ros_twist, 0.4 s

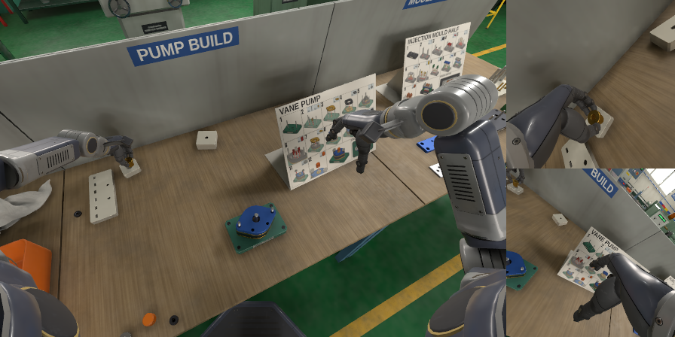R 463 -219 301, 0 0 -100, 92 39 0, 95, tips 15 -8 124, 23 102 125, 6 102 125, -10 40 66, -21 39 59. L 622 456 73, 0 0 -100, -98 -17 0, 23, tips 16 -26 124, 25 -65 125, 5 -63 125, -10 -43 56, -22 -42 51. Base. Head 0 53. Camera 109 1 706, 60 0 -80, 0 -100 0

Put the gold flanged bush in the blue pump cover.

right_twist: {linear: {x: 0.000, y: -0.001, z: 0.000}, angular: {x: 0.00, y: 0.00, z: 0.00}}
right_gripper: {position: 0.095}
right_thumb: {thumb_x: 0.000, thumb_y: 0.000, thumb_z: 0.000}
right_index: {index_x: 0.000, index_y: 0.000, index_z: 0.000}
right_middle: {middle_x: 0.000, middle_y: 0.000, middle_z: 0.000}
right_ring: {ring_x: 0.000, ring_y: 0.000, ring_z: 0.000}
right_little: {little_x: 0.000, little_y: 0.000, little_z: 0.000}
left_twist: {linear: {x: -0.098, y: -0.201, z: 0.040}, angular: {x: 0.00, y: 0.00, z: 0.00}}
left_gripper: {position: 0.008}
left_thumb: {thumb_x: 0.000, thumb_y: 0.000, thumb_z: 0.000}
left_index: {index_x: 0.000, index_y: 0.000, index_z: 0.000}
left_middle: {middle_x: 0.000, middle_y: 0.000, middle_z: 0.000}
left_ring: {ring_x: 0.000, ring_y: 0.000, ring_z: 0.000}
left_little: {little_x: 0.000, little_y: 0.000, little_z: 0.000}
cmd_vel: {linear: {x: 0.000, y: 0.000}, angular: {z: 0.000}}
head: {pan: 0.00, tilt: 0.00}
